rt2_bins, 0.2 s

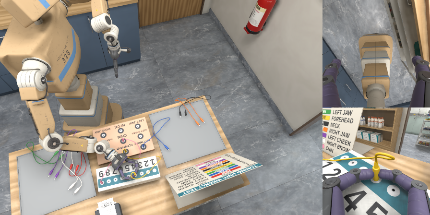R 470 -604 82, 78 -58 -21, -60 -80 -2, 5, tips 0 -11 129, 0 10 130. L 347 -18 266, 0 0 -100, 0 -100 0, 126, tips 0 75 146, 0 -74 147. Base. Camera 559 -864 1310, 3 48 -88, 100 0 3

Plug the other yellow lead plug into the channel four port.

0 128 128 128 128 128 128 235 128 121 131 128 141 134 128 128 128 128 128 128 0 128 128 128 128 128 128 128 128 128
